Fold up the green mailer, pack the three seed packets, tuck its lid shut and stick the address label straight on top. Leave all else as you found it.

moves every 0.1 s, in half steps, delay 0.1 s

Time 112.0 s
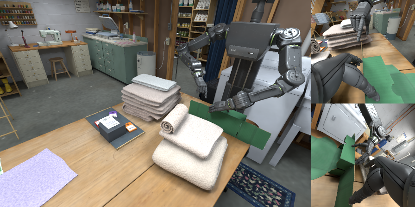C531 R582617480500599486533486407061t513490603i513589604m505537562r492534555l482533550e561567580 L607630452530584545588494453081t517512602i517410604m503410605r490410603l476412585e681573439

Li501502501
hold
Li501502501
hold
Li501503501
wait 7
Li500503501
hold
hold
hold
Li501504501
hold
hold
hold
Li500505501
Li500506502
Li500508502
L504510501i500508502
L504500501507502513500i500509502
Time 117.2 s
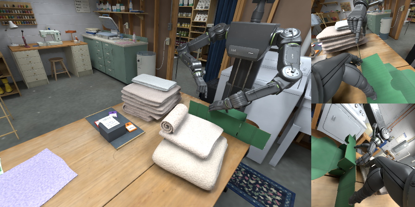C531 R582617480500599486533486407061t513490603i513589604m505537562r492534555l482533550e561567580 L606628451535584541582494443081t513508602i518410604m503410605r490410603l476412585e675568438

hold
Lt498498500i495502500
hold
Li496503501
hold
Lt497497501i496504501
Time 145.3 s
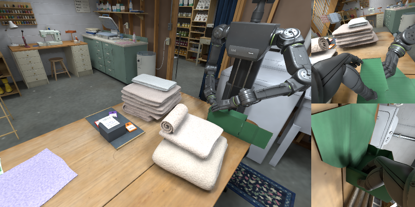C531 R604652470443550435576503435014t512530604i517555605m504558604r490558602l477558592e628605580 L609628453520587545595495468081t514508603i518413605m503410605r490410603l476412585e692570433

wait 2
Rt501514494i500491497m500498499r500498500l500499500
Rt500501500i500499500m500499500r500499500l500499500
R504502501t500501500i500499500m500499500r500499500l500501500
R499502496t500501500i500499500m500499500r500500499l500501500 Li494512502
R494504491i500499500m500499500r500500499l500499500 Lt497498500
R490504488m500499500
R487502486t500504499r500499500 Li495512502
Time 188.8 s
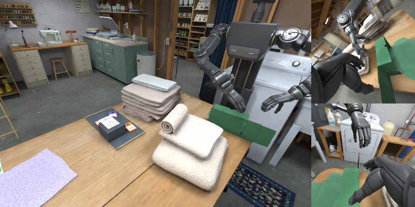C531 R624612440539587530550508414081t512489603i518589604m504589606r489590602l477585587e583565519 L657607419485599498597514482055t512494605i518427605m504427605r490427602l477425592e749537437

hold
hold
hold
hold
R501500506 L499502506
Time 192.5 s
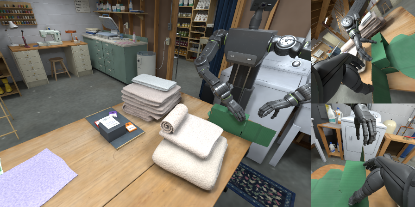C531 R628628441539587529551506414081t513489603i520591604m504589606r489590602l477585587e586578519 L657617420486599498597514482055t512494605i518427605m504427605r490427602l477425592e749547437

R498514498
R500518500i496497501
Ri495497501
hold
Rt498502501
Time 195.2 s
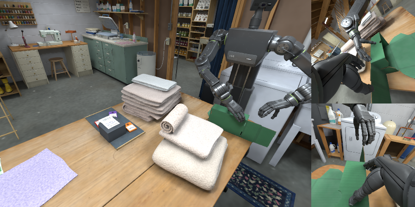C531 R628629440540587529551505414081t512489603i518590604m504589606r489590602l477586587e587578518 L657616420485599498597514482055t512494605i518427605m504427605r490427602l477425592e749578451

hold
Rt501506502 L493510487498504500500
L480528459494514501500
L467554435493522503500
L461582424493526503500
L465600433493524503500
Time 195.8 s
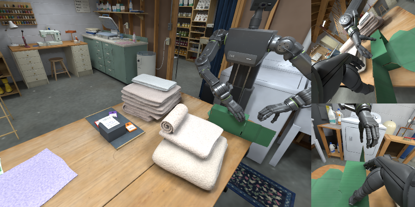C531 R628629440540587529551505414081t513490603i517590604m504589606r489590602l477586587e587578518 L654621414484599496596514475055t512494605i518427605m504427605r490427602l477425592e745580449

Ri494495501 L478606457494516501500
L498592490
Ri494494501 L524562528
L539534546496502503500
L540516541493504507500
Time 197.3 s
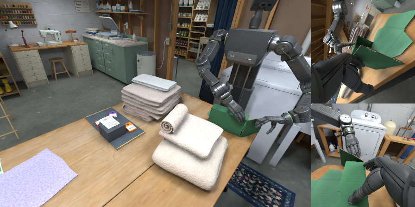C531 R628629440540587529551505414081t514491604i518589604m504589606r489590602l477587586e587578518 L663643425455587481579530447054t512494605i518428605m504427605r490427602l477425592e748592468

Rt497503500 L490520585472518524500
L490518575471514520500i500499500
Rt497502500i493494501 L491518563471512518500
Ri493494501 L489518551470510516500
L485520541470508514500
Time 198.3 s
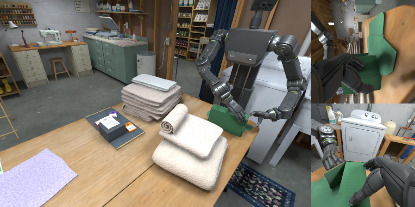C531 R628628440540587529551505414081t511490603i517589604m504589606r489590602l477587586e587578518 L658649445433562459564521426055t512494605i518427605m503426606r490430602l477427592e748600493

Ri494493501 L463534497480496504500m500501500r499493500l500497499
Rt501501500 L473524495r499493500l499498500
Ri494491502 Lr499495500
Rt501501500i495490502 L491508496498500498500l500501500
Ri495489502 L495504497
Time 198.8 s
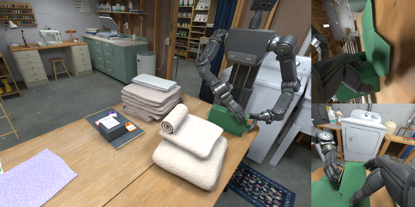C531 R628628440540587529551505414081t512490603i517589604m504589606r489590602l477587586e587578518 L652653445432556452565515425055t512494605i518427605m503427606r490424602l477425592e742604496

Rt501502501i495488503 Lr499499501
Rt501503501i495487503 Lr499500501l499497499
Ri495486503 Lr499501501l499497499
Rt501503500
Lr499502500
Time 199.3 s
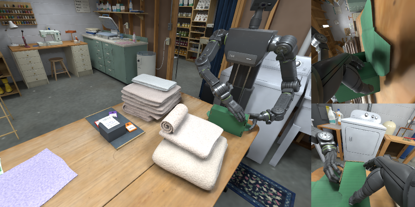C531 R628628440540587528551504414081t512490603i518588604m504589606r489590602l477587586e587578518 L652653445432556452565514425055t512494605i518427605m503427606r489424602l477427592e742604496

Rt501504501
Ri495487502 Lr499503500
Rt500505501
Lr500504500
Rt500504501
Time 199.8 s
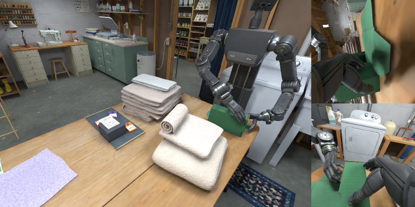C531 R628628440540587528551504414081t514491603i518589604m504589606r489590602l477587586e587578518 L652653445432556452565514425055t512494605i518427605m503427606r489425602l477427592e742604496

Rt499502500
hold
Lr499503500
Rt498503501
hold
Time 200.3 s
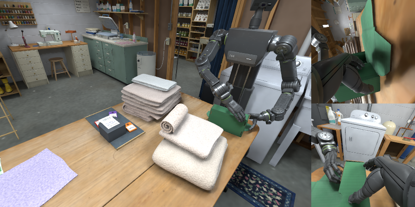C531 R628628440540587528551504414081t514492603i518588604m504589606r489590602l477587586e587578518 L652653445432556452565514425055t512494605i518427605m503427606r489427602l477427592e742604496

hold
Lr500502500
Rt497502500
hold
hold
hold
Rt496502500 Lr500501500
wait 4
Rt496503500
Lr499500500
Rt495503500
hold
Lr500500501
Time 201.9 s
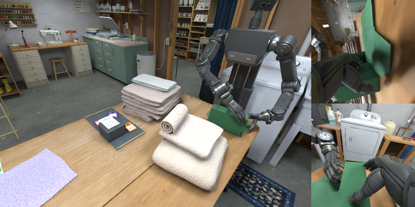C531 R628628440540587528551505414081t514492603i517589604m504589606r489590602l477587586e587578518 L652653445432556452565514425055t512494605i518427605m503427606r489427602l477427592e742604496

hold
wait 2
Rt494504501 Lr500501500
hold
Ri496486503
hold
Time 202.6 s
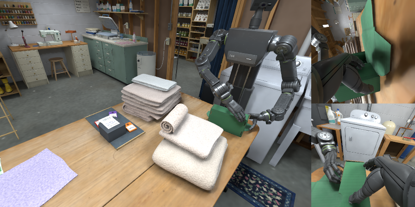C531 R628628440540587528551505414081t514492603i517588604m504589606r489590602l477587586e587578518 L652653445432556452565514425055t512494605i518427605m503427606r489426603l477427592e742604496

Rt494503500
Ri496487503
Rt494502499
Lr500501499
hold
Rt493503500
Rt494503500
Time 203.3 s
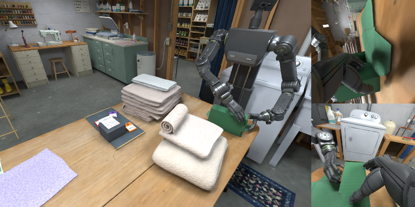C531 R628628440540587528551505414081t513492603i518588605m504589606r489590602l477587586e587578518 L652653445432556452565514425055t512494605i518427605m503427606r490426601l477427592e742604496

Lr499502500
Rt493503500
Lr499502501
hold
Rt494502499
Ri495488502
Rt495502500
Rt494503500
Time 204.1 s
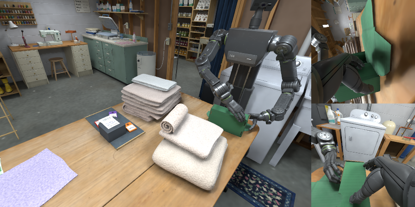C531 R628628440540587529551505414081t512492603i518588604m504589606r489590602l477587586e587578518 L652653445432556452565514425055t512494605i518427605m503427606r489426602l477427592e742604496

Rt496503500 Lr500502500
hold
Rt497502500
Rt497502500
hold
hold
hold
Rt497502500
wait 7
Lr499502500
hold
hold
hold
hold
hold
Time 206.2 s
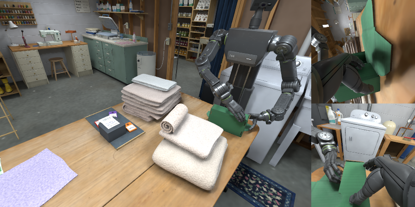C531 R628628440540587529551505414081t513492602i518588604m504589606r489590602l477587586e587578518 L652653445432556452565514425055t512494605i518427605m503427606r489427602l477426592e742604496

hold
hold
Lr500501500
hold
hold
hold
Lr500500501
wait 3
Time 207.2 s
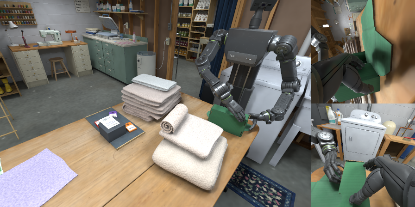C531 R628628440540587529551505414081t513492602i518588604m504589606r489590602l477587586e587578518 L652653445432556452565514425055t512494605i518427605m503427606r490427603l477426592e742604496

hold
L486508499496494501500t500498500i500503500m500502500r500501499l500500499
L473512497492488501500t500493500i500508500m500508500r500507499l500506500
L464512493488486502500t500488500i500512500m500512500r500511500l500510500
L463510487486486501500t500489500i500511500m500511500r500512500
L470504483486488501500t500496500i500505500m500506499r500505500
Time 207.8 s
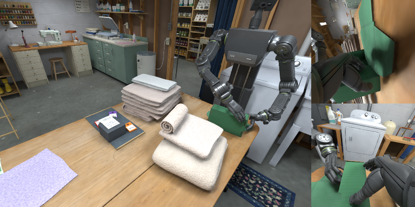C531 R628628440540587529551505414081t513492602i518588604m504589606r489590602l477587586e587578518 L649654444434553447568512428038t512487605i518436605m503436606r490434602l477435594e740605498

L478500480486490501500t500497500i500503500m500503500r500499500l500498499
L484498481486490503500t500499500r499500500l500502499
L486496480486492503500t500494499i499503500m500502500l500507499
L488494480486492503500t500493498i499503499m500503499r500501500
L488492478486492503500t500492498i500504499m500505499r500501500l500506500
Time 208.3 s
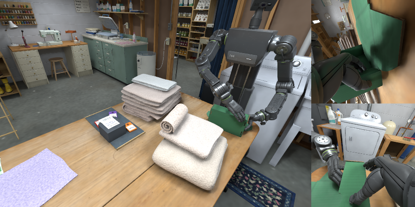C531 R628628440540587529551505414081t513492602i518588604m504589606r489590602l477587586e587578518 L645653441437547438573506432030t513483605i518441605m504439606r489436602l477440592e736607500

L488492478486492503500t500492499i500504499m500505499l499500500
L486492480486492503500t499493499r500501500l498500500
Rt498502500 L486492480486492503500t499493499i500503500r500501500l498500500
L486492480486490503500t498495499i500502500l500501500
L486492480486492503500t498497500i500501500
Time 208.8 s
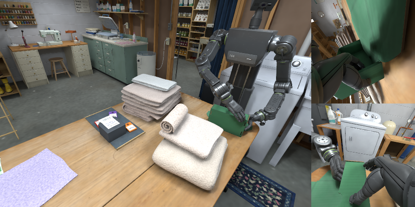C531 R628628440540587529551505414081t513492602i518588604m504589606r489590602l477587586e587578518 L643651437440540430576501435022t514478604i518445605m504443605r489438602l477442591e734608501

L486494480488492502500t498500500i500499500
L491496485490494502500t498501500m500501500
hold
Lt499501500m500501500
Lt500501500
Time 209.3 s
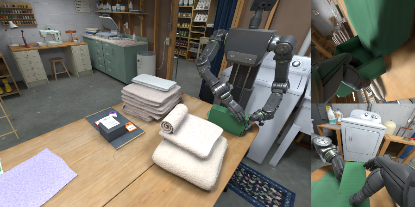C531 R628628440540587529551505414081t513492602i518589604m504589606r489590602l477587586e587578518 L641650434443534425579498439024t512479604i518443605m504443605r489438602l477443591e731609503

Li500500501
hold
Lt501499500i500499500m499500500r500502500l500501500
Lt500496500r500505500l500505500
hold
Lr500505500l499500500
Lt501493498i500504499m500503499r500501500l500501500
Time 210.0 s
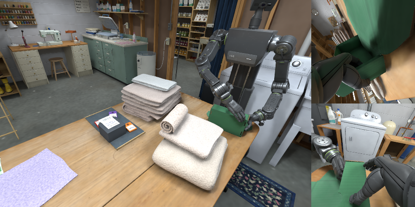C531 R628628440540587529551505414081t513492602i518589604m504589606r489590602l477587586e587578518 L641650434443534425579498439024t512478604i518442605m503441605r489442602l477444592e731609503

Lt502482494i499510497m500506498r500503499
Lt503472489i499516495m501509497r500504499l500502500
Lr500505499l500503500
Lt503473489m500509497
L501504496
L503504495r501504499l500503499
Lr501504499l500503499
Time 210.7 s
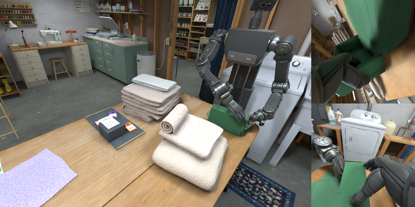C531 R628628440540587529551505414081t513492602i518588604m504589606r489590602l477587586e587578518 L642650433443534425579497439017t513474603i517446604m503445604r489444602l477446592e731609503

L504502497t503474489i500514496m501508498
hold
L502502498
Lt503476489i499514495m500507498r500503499
L500504500
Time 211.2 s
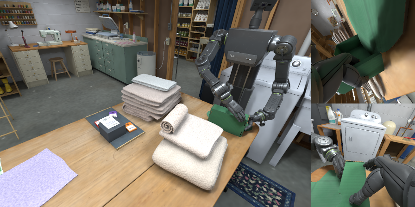C531 R628628440540587529551505414081t513492602i518588604m504589606r489590602l477587586e587578518 L642650433443534425579498439009t513470603i518449604m504448604r490447601l477448591e731609503

hold
Lt503476488i499513495m500506498r500501500
Lt503476489
hold
hold
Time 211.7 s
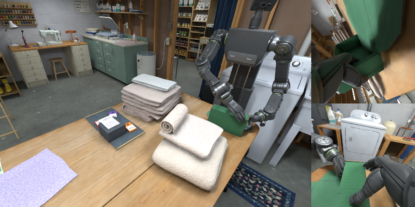C531 R628628440540587529551505414081t513492602i518588604m504589606r489590602l477587586e587578518 L643650432443534425579497439004t513468603i517452604m503451604r490450601l477449591e731609503

Rt497502500
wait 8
Ri494487502
Lt502479490i500511496m500504499
R499518504507500505500 L498504502502502500500t502483493i501508497m500503499r500499501l500499501
R497518505509500506500e498484490 L499504504506502497500t501486495i501507498m500502500
R499516504510500508500e497478486 L501508506511502492500t501489496i500506499m500501500
R499516504512500510500e497476484 L503512507516500487500t501490497i500504499l500501500
R499516504512500510500t500500501e501480486 L506514511519500484500t501490497
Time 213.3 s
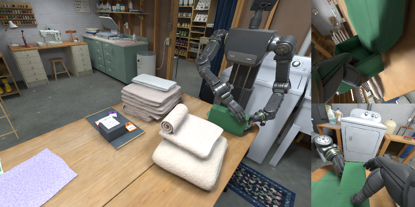C531 R628628440539587530551506414081t511493602i518588604m504589606r489590602l477587586e587577518 L643650433444537426579498439005t511469603i518451605m503451605r490449602l477448592e732609502

R499516504512500508500t502497501i494487503e504484487 L506516511521500482500t503491497i500503499m501500500e527488471
R500516508t502496501 L503514506518500486500e519492472
R500518508509500506500i494488502 L498512498t505490497i500505499m500501500e508496476
R500518510t501499500 L492510491i500505499
R502518510 L489508486
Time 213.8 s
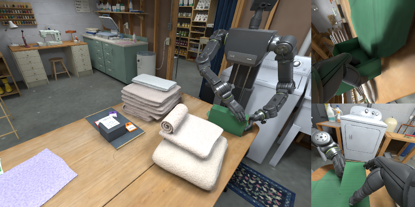C531 R628628440538587532550509414081t512489603i517589604m504589606r489590602l477587586e587575516 L644652434448549430579497439006t509470603i518451605m504451605r490449602l477449592e736607497

R502520512 L486508482t506490497
R504520509507498503500 L484508479i499503499
R504522509 L481510475
R504522509504498501500m502498500 L481510475t502491497i499504498m500502499
R504522511504496501500i500483504 L484510479
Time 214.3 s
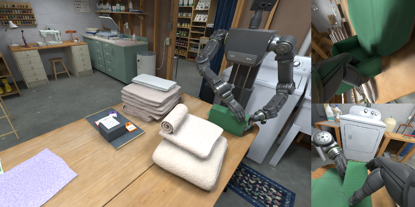C531 R628628440538587530549509413081t513490603i512592602m501592605r489590602l477587586e586575517 L642651432447548430579497439006t513470604i517452605m503451605r490449602l476449592e735608495

R506524511502496500500i502483505m503497501 L486510482
R506524511502494500500m504496501
R506524511502494498500i503483505 L489510486
Ri504483505m505495501
R506522511504494499500i504483505 L492510489
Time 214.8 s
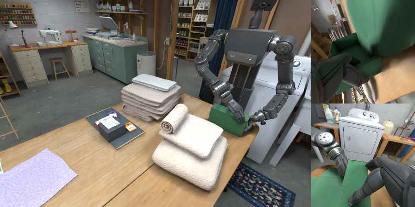C531 R628628441540588526548504413081t513489603i512593602m500592604r489590602l477587586e584576519 L642651431447548430579497439006t513470604i517452604m503452604r490449602l476449592e734608494

R505522507506494501500i505483505m505494501 L497510496
R505520503509494502500m506494501 L503508504
R502520502t497501500i504483504 L506508509
R502518502i504484504m504495501 L508508513
R503518504t497501500i503485504 Lt502490497
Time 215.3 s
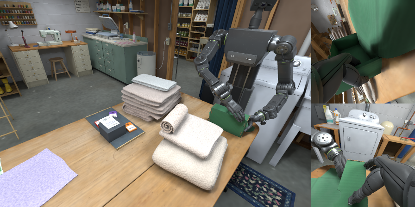C531 R627629440541587527549504413081t514489603i518589604m506588605r489590602l477587586e585577519 L642652432447548430579497439006t511470604i517452604m503452604r490449602l477449592e734608495

Rm499501500 Lt503490497
Rm497503500 Lt504490497
Ri497488502m497504499
Ri496488502
Rt498502500
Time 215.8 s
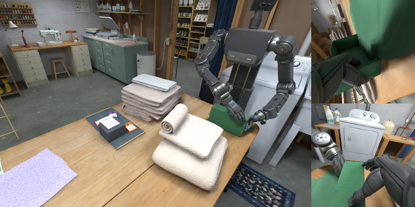C531 R627629439540587528549505413081t513489603i522587605m504589605r489590602l477587586e586576518 L643652433447549430579497439006t511471604i517452604m503452604r490449602l477449592e735608496

Rt498502500i495488502
Ri496488502 Lt504489497
Rt499503501i496488503
Rt499503501i496487503 Lt505489497m500501500
Rt499504501i495488503
Rt499504501 L500504502
Rt500505501i495488502
Ri494488502
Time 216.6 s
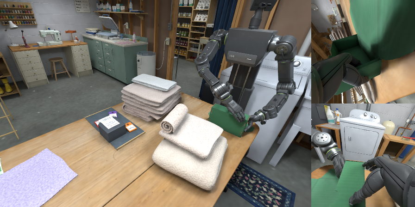C531 R628628440540587528550505414081t512491603i520587605m504590605r489590602l477587586e586576518 L643652433448549430579497439006t511471604i517452604m503451605r490449602l477449592e735608496

Rt500504500 Li500503499
Rt500503500i494488502
Ri494488502
Ri494488502
Ri493488502
Lt505489496
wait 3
Lt505490497
Rt500501500
hold
R499520506i493488502
Rt501501501
hold
hold
Rt500501500i494488502
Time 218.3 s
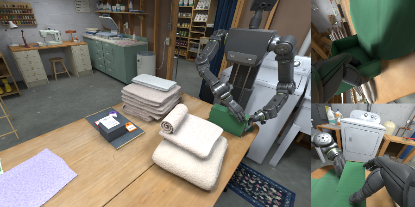C531 R628628440540587528551504414081t513492603i517587605m504590605r489590602l477587586e586576518 L643652433448549430579497439006t512471604i517452604m503451605r490449602l477449592e735608496

hold
hold
Lt505489496
Lm500502499
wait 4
L503504504502510500500t503495499i500502500m500501500
L507504505502518500500t499500500i500501500m500501500
Lt500501500i500499500m500499500r500499500l500499500
Lt500501500i500498500m500498500r500498500l500498500
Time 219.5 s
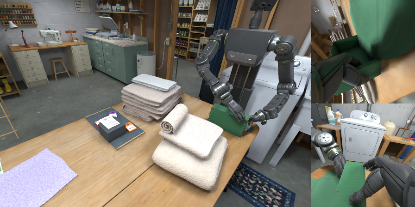C531 R628628440540587528551504414081t513492603i517587605m504590605r489590602l477587586e586576518 L643652433445549432577497436007t512472604i517452605m503452605r490449602l477449592e736607494

Lt501501500i500497500m500496500r500497500l500497500
L502502502500502500500t501502500i500497500m500496500r500496500l500496500
L510496510502502500500t501508500i500491500m500490500r500491500l500492500
Rt499501500 L523488524504504499500t500513500i500485500m500488500r500490501l500489500
L540476541510506500500t500518500i500481501m500484501r500486501l499483500
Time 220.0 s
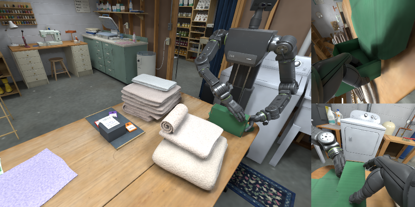C531 R628628440541587528551504414081t514492603i517587605m504590605r489590602l477587586e586577518 L644652434442550435574498432016t512475605i517447605m503446605r490444602l477444592e737607493

L553462553514506499500t500514500m500486500r500488500l500488500
L557450556523502494500e572452523
L555440553530498488500l501497500e570450515
L542440539535494481500
Ri495488502 L529442527537490479500
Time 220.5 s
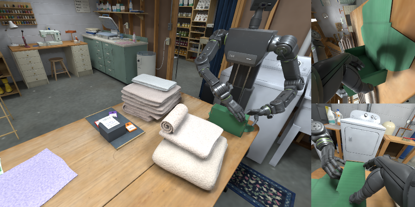C531 R628628440540587528551504414081t513492603i517587605m504590605r489590602l477587586e586576518 L653644444442558443572503431052t512493605i517429606m503428605r490428602l477427592e748600497

Rt499501500 L519446515536488477500
L516448509536486477500
L514448508536486475500
Rt498501500 L514452508534486475500
L509466506525490481500
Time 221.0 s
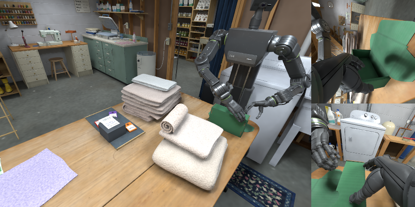C531 R628628440540587528551504414081t513493603i518587605m504590605r489590602l477587586e586577518 L659634448456578456578509438053t512493605i517429606m503428605r490428602l477426592e754595494

hold
L502494500
L500500500
hold
hold
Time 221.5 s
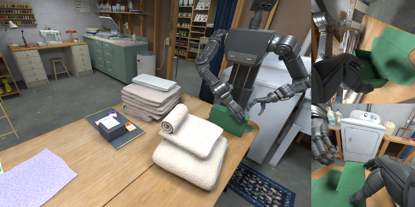C531 R628628440540587528550504414081t513493603i518587605m504590605r489590602l477587586e586577518 L660629449465586463581509442053t512493605i517429606m503428605r490428602l477426592e754594490

hold
hold
L498504498
L496504499
hold
hold
hold
hold
hold
hold
hold
L500502500
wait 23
Rt497501500
hold
hold
hold
hold
hold
hold
hold
hold
Rt498501500
hold
R495506505
R491480506503498506500
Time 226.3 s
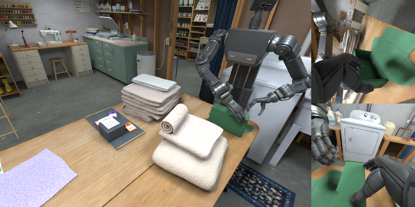C531 R628628440540587528550504414081t513493603i518587605m504590605r489590602l477587586e586577518 L660629449465586463581509442053t512493605i517429606m503428605r490428602l477426592e754595490

R480456524496500511500
R468440555485502517500t500498501i497490502
R458436591473504521500t501497501i502504500e383462603
R453444619466502525500t501497500i504511498
R454454633460502526500t501498500i505512498
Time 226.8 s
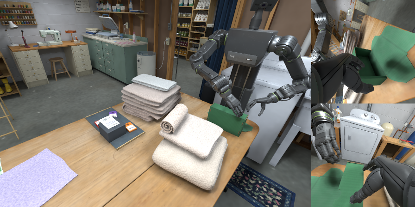C531 R623621445534592522549503413080t511491604i513577607m504590605r489590602l477587586e575573526 L660629448465586463581509442053t512493605i517429606m503428605r490428602l477426592e754595490

R456464636460502528500i503507498
R463484637460502528500
R473508637463500529500
R486540633467500529500
R499568626471500530500
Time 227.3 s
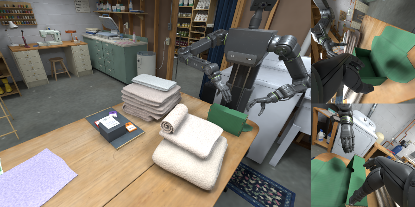C531 R614615470515599496548489413081t512489603i517589604m504590605r489590602l477587586e558569556 L660629449465586463581509442053t512493605i517429606m503428605r490428602l477426592e754594490

R507584615475500529500
R511586604479498528500
R511570581484498521500
R508546551
hold
